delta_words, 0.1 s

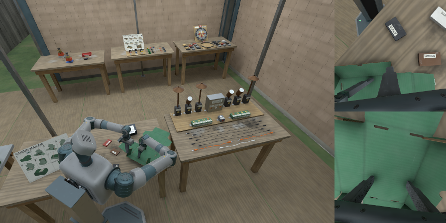R -273 1456 1062, -25 96 13, -45 0 -89, 100. L -399 1376 1017, -8 98 -16, -90 0 45, 0. Base. Camera 1474, -1 65 76, 100 1 0

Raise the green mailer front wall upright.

R left 1 down 9 near 2 tipaway 0 open 1 L right 18 down 8 away 38 tipaway 0 open 1 B500500500
